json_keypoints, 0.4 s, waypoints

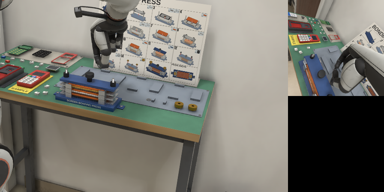R 602 -23 105, 0 -1 -100, 80 60 0, 0, tips 25 51 154, 26 81 157, 9 62 95, -14 59 85, -30 57 77. Base. Camera -388 -464 523, 87 25 -43, 32 -94 9
{"arm": {"points": [601.3, -21.6, 224.5, 593.8, -28.6, 104.5, 609.8, -16.6, 104.5], "thumb": [24.6, 50.7, 154.4], "index": [26.0, 81.0, 156.6], "middle": [9.2, 62.3, 95.2], "ring": [-14.4, 59.0, 84.6], "little": [-30.4, 57.3, 77.0]}, "base": [0.0, 0.0, 0.000]}

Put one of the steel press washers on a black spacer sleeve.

{"arm": {"points": [557.7, 53.3, 232.4, 549.5, 47.3, 112.4, 566.5, 58.3, 112.4], "thumb": [25.1, 53.8, 153.3], "index": [27.0, 75.8, 154.5], "middle": [9.2, 63.7, 90.0], "ring": [-14.3, 60.7, 79.7], "little": [-30.4, 58.3, 74.0]}, "base": [-0.1, 0.2, 0.000]}
